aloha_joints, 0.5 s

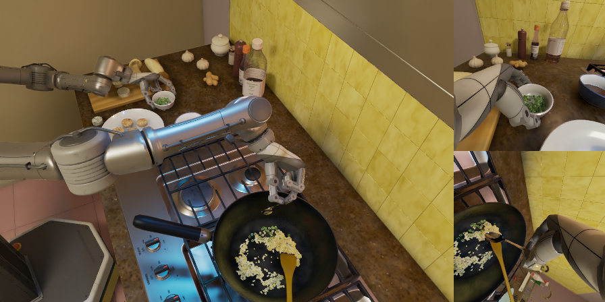R joints 96 75 -102 47 -113 71 172, 661 -740 1133, -44 -67 -60, 90 -34 -28, 0, tips 18 40 122, 20 55 124, 7 47 71, -11 45 63. L joints 44 27 -48 102 19 -57 88, 714 -31 941, 16 -63 -76, -99 -10 -12, 76, tips 11 -5 134, 26 -100 136, 7 -94 135, -11 -47 60. Torso joints 710. Camera 285 -993 1814, 40 52 -76, 79 -61 1
[0.771, 0.466, -0.843, 1.783, 0.325, -1.001, 1.542, 0.73, 0.011, -0.005, 0.134, 0.026, -0.100, 0.136, 0.007, -0.094, 0.135, -0.011, -0.047, 0.060, 1.676, 1.313, -1.773, 0.816, -1.974, 1.232, 3.005, 0.00, 0.018, 0.040, 0.122, 0.020, 0.055, 0.124, 0.007, 0.047, 0.071, -0.011, 0.045, 0.063, 0.710]

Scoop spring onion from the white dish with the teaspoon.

[0.771, 0.466, -0.843, 1.784, 0.325, -1.002, 1.543, 0.58, 0.012, -0.020, 0.134, 0.026, -0.094, 0.136, 0.007, -0.087, 0.135, -0.011, -0.046, 0.061, 1.738, 1.285, -1.726, 0.910, -1.923, 1.307, 2.921, 0.00, 0.018, 0.045, 0.120, 0.021, 0.050, 0.121, 0.007, 0.048, 0.071, -0.011, 0.045, 0.063, 0.711]
